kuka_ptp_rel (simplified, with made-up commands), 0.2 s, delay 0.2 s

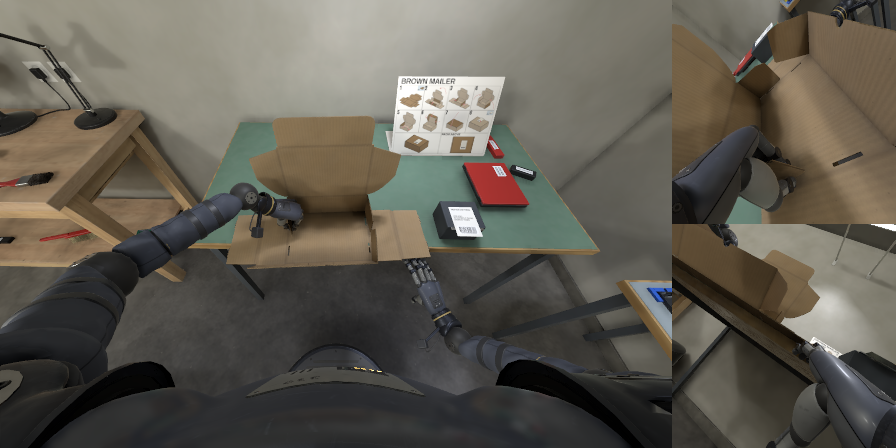R joints 2 44 -66 68 -123 -59 169, 406 -256 720, 73 30 -61, 57 23 79, 96, tips 15 -36 106, 21 129 107, 4 130 108, -13 131 104, -31 125 84. L joints 46 38 -65 80 81 -49 -52, 554 141 836, 13 3 -99, -23 97 0, 0, tips 15 -31 122, 21 -42 123, 3 -45 124, -13 -47 122, -27 -48 109. Torso joints 776. Base. Head 0 55. Camera 117 -2 1476, 57 0 -82, 0 -100 0

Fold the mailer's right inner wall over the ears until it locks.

R: PTP_REL {A1 -0.03, A2 -0.02, A3 -0.04, A4 -0.11, A5 -0.03, A6 -0.11, A7 0.06}
